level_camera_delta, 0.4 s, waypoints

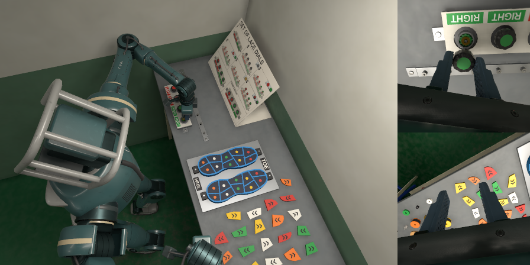R 32 845 26, 0 100 0, -4 0 100, 44. L -21 1083 650, 1 100 1, -3 -1 100, 30. Base. Camera 1156, 3 89 46, 100 -3 0

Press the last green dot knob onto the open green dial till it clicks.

R500500500500500500500 L489511499500500500487
